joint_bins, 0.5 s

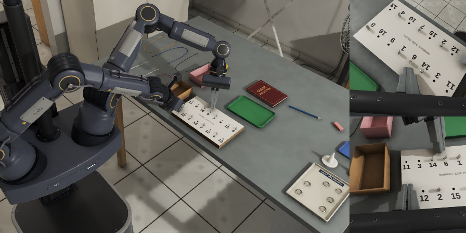R joints -71 70 2 68 20 24 140, 210 460 816, -5 67 -74, 100 8 0, 1. L joints -66 -40 -105 82 -20 76 82, 285 569 813, 35 -42 -84, -77 -63 0, 0. Torso joints 365. Camera 989 -282 1744, -54 50 -68, 65 76 4

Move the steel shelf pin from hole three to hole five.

127 126 127 129 128 130 129 36 129 131 130 126 130 132 128 0 128
